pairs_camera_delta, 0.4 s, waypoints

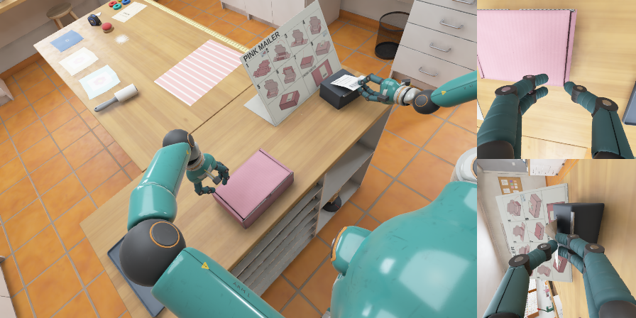R 445 -268 987, -47 -43 77, 35 72 61, 0, tips 0 -5 145, 12 6 146, -12 7 146. L -67 78 840, 32 48 82, -69 71 -15, 24, tips 0 20 145, 12 -21 146, -12 -21 146. Base. Camera 1697, -18 -54 -82

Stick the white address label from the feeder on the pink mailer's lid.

R: position x=-25 y=-24 z=-55 rotation rx=-0.1 ry=+0.1 rz=+0.0 grip=+1 thumb thumb_x=+0 thumb_y=+13 thumb_z=-7 index index_x=+0 index_y=-10 index_z=-5 middle middle_x=+0 middle_y=-9 middle_z=-4 | L: position x=+0 y=+0 z=+0 grip=-2 thumb thumb_x=+0 thumb_y=+0 thumb_z=+1 index index_x=+0 index_y=+1 index_z=+0 middle middle_x=+0 middle_y=+1 middle_z=+1 | base forward=+0 left=+0 turn_left=+0.0
